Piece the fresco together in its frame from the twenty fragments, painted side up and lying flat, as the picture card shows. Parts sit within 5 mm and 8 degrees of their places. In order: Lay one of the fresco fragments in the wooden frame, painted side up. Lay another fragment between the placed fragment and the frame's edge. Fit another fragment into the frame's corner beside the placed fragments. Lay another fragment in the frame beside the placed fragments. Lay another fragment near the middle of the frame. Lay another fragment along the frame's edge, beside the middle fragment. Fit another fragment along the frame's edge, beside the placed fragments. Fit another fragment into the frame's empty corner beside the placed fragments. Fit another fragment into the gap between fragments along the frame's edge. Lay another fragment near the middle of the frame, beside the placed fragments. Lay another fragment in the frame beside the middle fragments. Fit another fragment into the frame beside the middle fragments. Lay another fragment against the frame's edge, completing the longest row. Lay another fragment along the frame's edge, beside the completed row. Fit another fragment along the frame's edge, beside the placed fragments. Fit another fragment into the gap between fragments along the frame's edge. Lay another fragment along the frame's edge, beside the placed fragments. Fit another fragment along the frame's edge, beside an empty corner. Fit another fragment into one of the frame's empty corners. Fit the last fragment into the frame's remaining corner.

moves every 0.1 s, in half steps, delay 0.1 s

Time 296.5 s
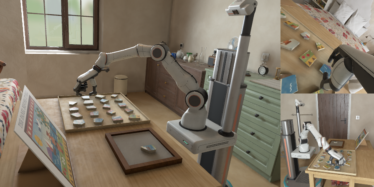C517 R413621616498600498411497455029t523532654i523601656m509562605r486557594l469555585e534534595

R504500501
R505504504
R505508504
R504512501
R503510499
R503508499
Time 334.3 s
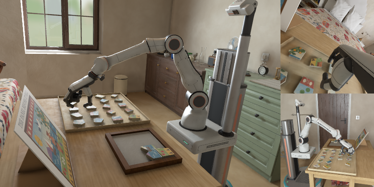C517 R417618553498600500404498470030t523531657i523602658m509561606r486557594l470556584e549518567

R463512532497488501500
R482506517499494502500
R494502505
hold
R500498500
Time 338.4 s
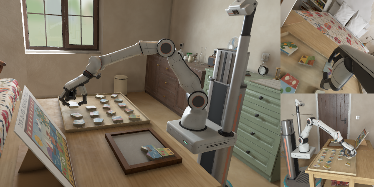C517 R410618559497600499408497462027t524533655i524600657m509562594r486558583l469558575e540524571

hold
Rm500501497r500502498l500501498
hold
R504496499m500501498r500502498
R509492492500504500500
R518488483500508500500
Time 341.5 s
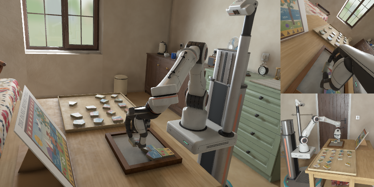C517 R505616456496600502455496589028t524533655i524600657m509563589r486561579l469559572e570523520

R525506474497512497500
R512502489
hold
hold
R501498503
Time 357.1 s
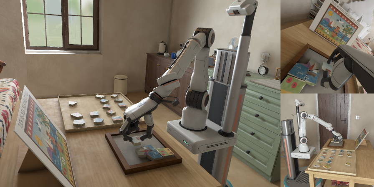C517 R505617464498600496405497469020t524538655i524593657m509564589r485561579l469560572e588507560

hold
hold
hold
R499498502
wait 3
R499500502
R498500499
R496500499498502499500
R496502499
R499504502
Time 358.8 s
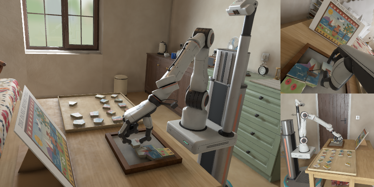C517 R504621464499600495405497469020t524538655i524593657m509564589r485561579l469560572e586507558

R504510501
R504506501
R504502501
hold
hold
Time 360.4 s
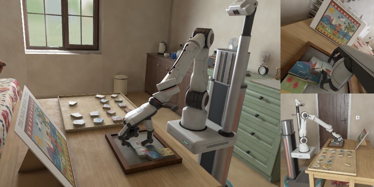C517 R505623464499600495405497469029t523531655i523601657m509563596r485560584l468559576e586507557

R501490503m500499507r500501505l501500504
R501482504r500500503l500500503
R496474511m500499502r500500503
R490474524r500499502
R480480557502498501500r500499501l501499501
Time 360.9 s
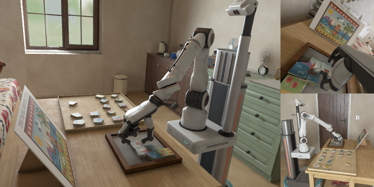C517 R504619465498600495405497469029t523531655i523601657m509562605r486558593l469556584e588507560

R468492589
R459498611
R456500620502498501500
R455500624
R456498622504498501500
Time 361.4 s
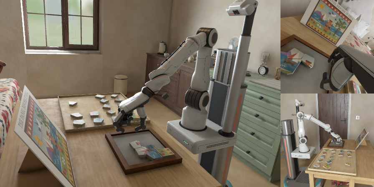C517 R495617488498600496405497467029t523531655i523601657m509561605r486557593l470555585e595507569

R460498615
R462500608
R461502603504500501500
R463506599504498501500
R468508590504498501500
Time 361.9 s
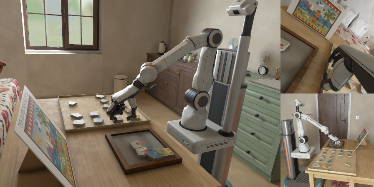C517 R483617519498600496406497466029t523531655i523601657m509561605r486557593l470555585e601507570

R475508574
R481506553504500501500
R489504530
R496502513
hold
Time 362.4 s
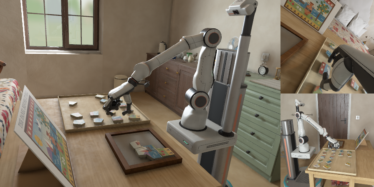C517 R477619536497600497406497465029t523531655i523601657m509561605r486557593l470555585e598507568

hold
hold
R500500500
hold
hold
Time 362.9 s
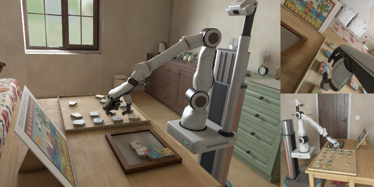C517 R477619537497600498406497465029t523531655i523601657m509561605r486557593l470555585e598507568

hold
R500500500500498500500t499497506i499503506
R498502499t497497506
R498508499502498501500
R500512500
R500516500t499500501
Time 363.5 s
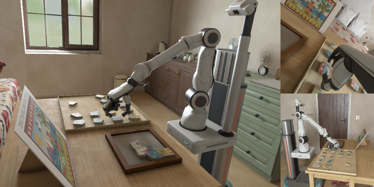C517 R476621536497600499407497464033t521528661i522604663m509561605r486557593l470555585e597507568

R500518500t500500501
R500516500t502500500
R502512501t502500500
R502508501
hold
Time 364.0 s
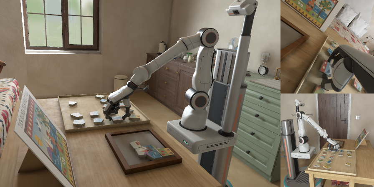C517 R476625536497600499407497464033t522528661i522604663m509561605r486557593l470555585e594507567

hold
Rt501502495i501498495
R500502500t501505493i501495493
Rt501504495i499500500
Rt499501503i500498503m500500499l500500499
Rt499502504i501495502m500500496r500500496l501500496
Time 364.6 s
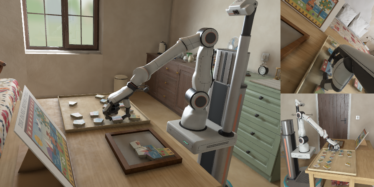C517 R476626536497600499407497464030t523531656i522605660m509561605r486557593l470555585e594507567

Ri501493499m500500495
Rt500505499i501495497m500500495r500500496l501501496
Rm500500495r500500496l501501496
R501498503m500500496r500501496
R499492502m500500496r500501496l501501497
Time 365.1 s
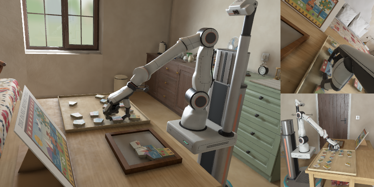C517 R476625536497600499407497464030t522530659i523603660m509562598r486557587l470556579e594507567

R500484500m500500496r500501496l500501497
R500478500
R502474501m500500496r500501496l500501497
R499474502
R499478502m500501497r499501497l500501498
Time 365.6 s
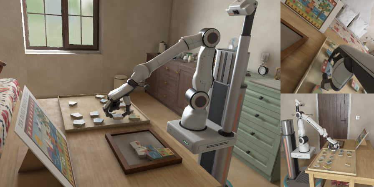C517 R476621537497600499407497464031t522530659i523603660m509562592r486558582l470558574e597507568

R500484500t501505499m500502498r499502498l500501498
hold
hold
hold
Ri500496499r500502499
hold
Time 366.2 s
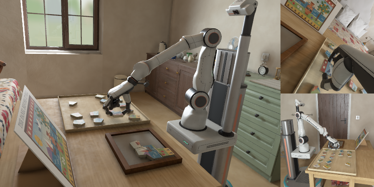C517 R476618536497600499407497464032t522530659i523603660m509564589r486560580l469559572e598507568

hold
hold
R503496490501504498500
R506492481501510498500
R506490475500514500500
R507492471500518500500
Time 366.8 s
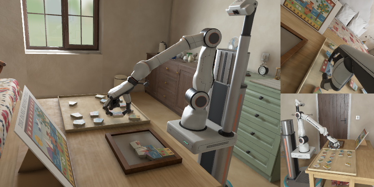C517 R477617534498600500406498467031t522530659i523603660m509564589r486561579l469559572e599507568

R508494467500520500500
R509492465500520500500
R506492466500520500500
R508494461498522499500
R510498455498526499500
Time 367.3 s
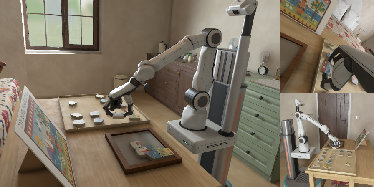C517 R479616526498600500401498485031t522530659i523603660m509564589r486561579l469559572e600507570

R509498450500528500500
R510498449500530500500
R513498439500536500500
R518498416500548500500
R520498395501558498500
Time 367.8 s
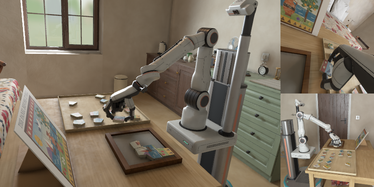C517 R482615511498600500401498514031t522530659i523603660m509564589r486561579l469559572e593507567

R522498390501562498500
R523500392501562498500
R524502390499562497500
R523506392499562496500
R523510398499558496500
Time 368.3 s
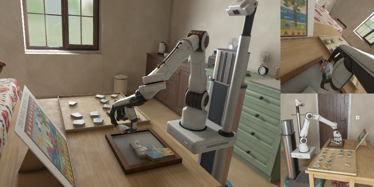C517 R488615482497600501425497566031t522530659i523603660m509564589r486561579l469559572e575512542

R521514412499548496500
R517512432499538496500
R509510457497526497500
R505506478497514497500
R502502492
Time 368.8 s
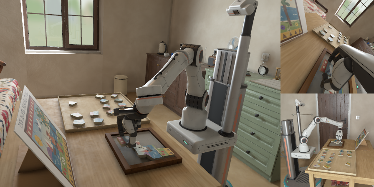C517 R494618460499600503460497592031t522530659i523603660m509564589r486561579l469559572e563528517

hold
R501498503498500499500
R501498503
hold
hold
hold
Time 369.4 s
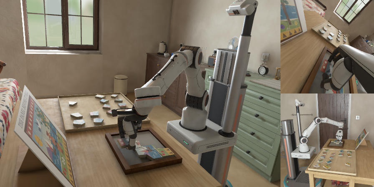C517 R494619459500600502461498592031t522530659i523603660m509564589r486561579l469559572e563528517

hold
hold
hold
R501496504
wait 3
R499500502501500498500
R499502502
R499506504501502498500
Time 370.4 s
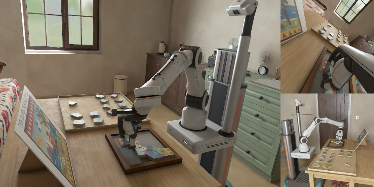C517 R494619460501600502461498592031t522530659i523603660m509564589r486561579l469559572e562529517

R501508504
R501508503
R501508503
R503506503
R505506504
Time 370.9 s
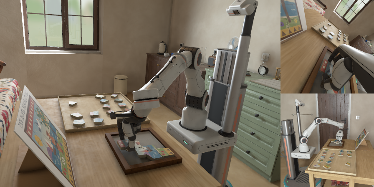C517 R494621460501600503462498592031t522530659i523603660m509564589r486561579l469559572e562530516

R503506503
R501508503
R499508502
R499506502
R499502502498500499500
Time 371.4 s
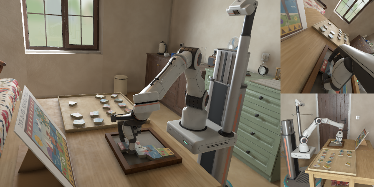C517 R494624460501600503462498593031t522530659i523603660m509564589r486561579l469559572e562530515

hold
R501498503
hold
hold
Rt500503499i500498500
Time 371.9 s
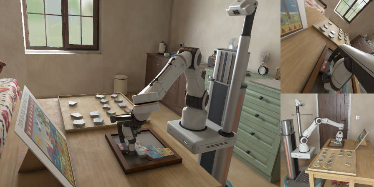C517 R494624460502600502462499593031t523530659i523603660m509564589r486561579l469559572e562530516

R501496503t499500500i500499500
R501494503t499499502i500501502
R501492503t498499502i500501503
R499486502t498500502i499501503
R499478502t498500502
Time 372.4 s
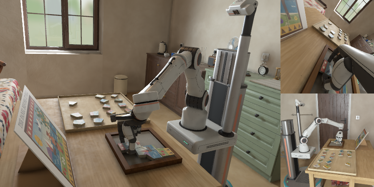C517 R494623460502600502462499592034t521529661i522605663m509564589r486561579l469559572e562530516

R501466503t501499502
R501460503t502499501m500498507r500498506l501498505
R501468503t502499500m500497510r500498505l500498504
R501484503t501500499m500498511r500497509l501498508
R499492502t500500499m500500509r500499506l500499505
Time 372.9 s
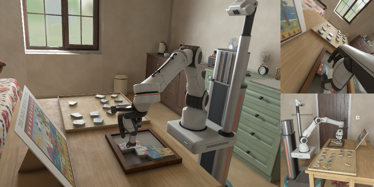C517 R494616460502600502462499592034t522528663i522605664m509561597r486559584l469557576e563528517

Rm500501506r500500505
R501498503r500500503l500500502
Rr500500503l501500502
R501498503t501502495i501498495m500500501r500499504l501499504
R498498512500496500500t500502500i500498500
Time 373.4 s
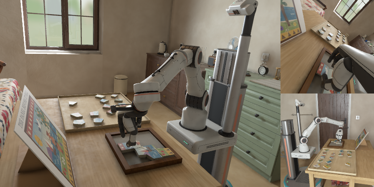C517 R494615460502600502462499592033t522529661i522604662m509562605r486558592l470556583e563528517

R495498528500492500500t500506499i500495499m500500498r500499499l501500499
R490498560500484500500t500502498i500500499m500501500r500499500l501500500
R484498591499474502500t500504499i501496497m500500498r500500499l500501499
R481498615497466501500t501506499i501493497m500500496r500500496l500501497
R479496628498462499500t500498498i500501497m500500501r500500501l500500501
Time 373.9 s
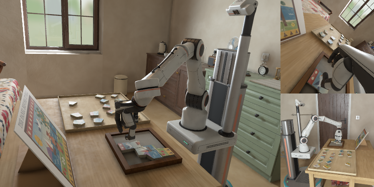C517 R491615475501600502448499585026t522533659i523600660m509562604r486557593l470556583e566520528

R480496630499462502500t500498499i500502500m500500502r500500501
R483498629501462503500t501497496i500504498m500500504r500500503
R484498631501462503500t501498498i500502499
R486498632501462503500
R488498632501462503500
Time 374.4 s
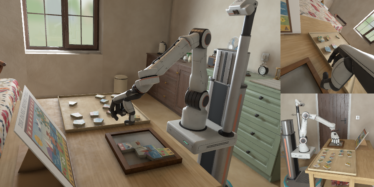C517 R485615509501600500420501560028t523532655i523601657m509562606r486557593l470555584e581508556

R489498631501462503500
R490498625501464504500
R492500619501466504500
R495498603503470503500
R497498583503476503500
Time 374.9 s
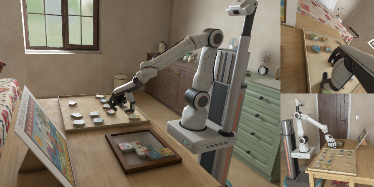C517 R482616543500600499404500529029t523532655i523602657m509562606r486557594l470555584e602507571

R496498572501480503500
R497500570501482503500
R497498564501484503500
R499498556501484503500
R498500554502484501500
